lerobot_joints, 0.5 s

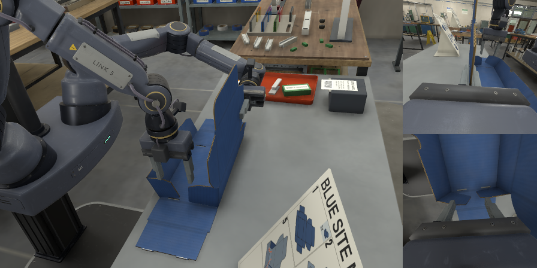R joints -30 43 -15 102 -16 40 -60, 463 -79 96, 6 0 -100, 100 -1 6, 70. L joints 48 79 58 63 5 76 -108, 570 167 132, 0 -100 -7, -100 0 0, 2. Torso joints 433. Base. Camera 750 -603 618, -30 77 -57, 95 30 -9
{"right_j1.pos": -29.5, "right_j2.pos": 42.6, "right_j3.pos": -15.0, "right_j4.pos": 102.1, "right_j5.pos": -15.6, "right_j6.pos": 40.3, "right_j7.pos": -59.6, "right_grip.pos": 64, "left_j1.pos": 48.4, "left_j2.pos": 79.0, "left_j3.pos": 57.8, "left_j4.pos": 62.6, "left_j5.pos": 5.5, "left_j6.pos": 75.9, "left_j7.pos": -108.5, "left_grip.pos": 2, "t1.pos": 433.2, "forward.pos": 0.0, "left.pos": 0.0, "turn_left.pos": 0.0}

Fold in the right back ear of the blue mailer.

{"right_j1.pos": -26.3, "right_j2.pos": 46.9, "right_j3.pos": -13.6, "right_j4.pos": 96.5, "right_j5.pos": -14.8, "right_j6.pos": 41.6, "right_j7.pos": -61.7, "right_grip.pos": 61, "left_j1.pos": 48.9, "left_j2.pos": 78.3, "left_j3.pos": 57.7, "left_j4.pos": 63.9, "left_j5.pos": 5.3, "left_j6.pos": 75.4, "left_j7.pos": -108.4, "left_grip.pos": 0, "t1.pos": 432.9, "forward.pos": -0.2, "left.pos": 0.1, "turn_left.pos": 0.0}
